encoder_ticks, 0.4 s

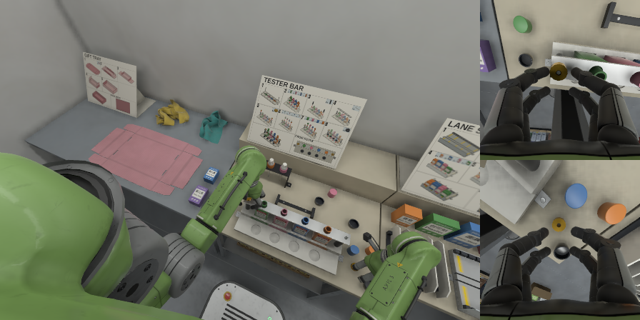R joints 22 -20 38 83 136 125 159, 390 -322 57, -1 1 -100, 71 -71 -1, 33, tips 18 -25 147, 18 25 147, -18 24 147, -18 -24 147. L joints -9 -38 84 55 43 -124 148, 428 140 142, 0 0 -100, 9 -100 0, 32, tips 19 24 147, 18 -24 146, -18 -24 146, -18 24 146. Torso joints 813. Base. Camera 102 29 852, 55 24 -80, 40 -92 0
2299,1817,2478,2987,3600,3470,3860,33,18,-25,147,18,25,147,-18,24,147,-18,-24,147,1941,1615,3002,2668,2542,633,3736,32,19,24,147,18,-24,146,-18,-24,146,-18,24,146,813,0,0,2048

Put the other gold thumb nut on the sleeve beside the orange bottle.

2298,1819,2465,2989,3612,3447,3874,34,18,-25,147,18,26,147,-18,24,147,-18,-24,147,1942,1615,3002,2669,2542,633,3733,33,19,24,147,18,-24,147,-18,-24,146,-18,24,146,813,0,0,2048
